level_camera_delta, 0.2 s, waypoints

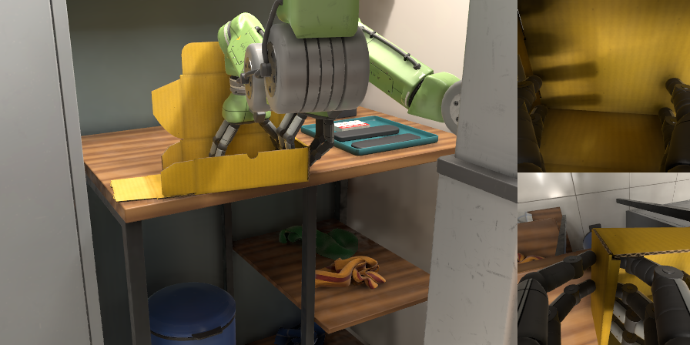R 75 344 1128, -28 96 0, -89 -26 -38, 9, tips 19 -14 144, 18 11 143, -18 8 143, -18 -17 145. L -24 362 1163, 3 100 9, -95 5 -31, 126, tips 19 74 147, 18 -74 146, -18 -74 146, -18 74 147. Base. Camera 1183, 0 32 95, 100 1 0

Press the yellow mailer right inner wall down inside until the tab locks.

R500500501499500500500t500500500i500500500m500500500r500502499 L500507500500500498500t500500500i500493497m500499500r500500500 B499499500
